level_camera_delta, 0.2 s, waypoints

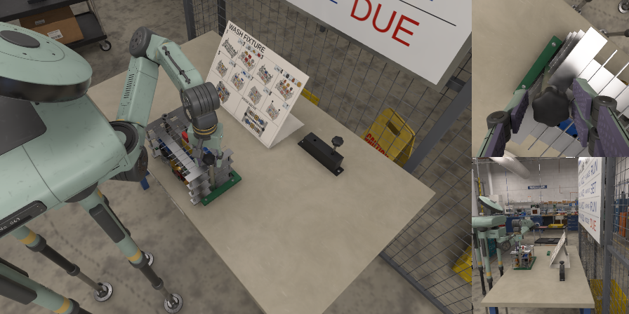R -82 778 549, 0 100 0, -97 0 24, 48. Base. Camera 958, 0 81 58, 100 0 0

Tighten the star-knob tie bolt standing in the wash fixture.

R500500500500501500477 B500500500
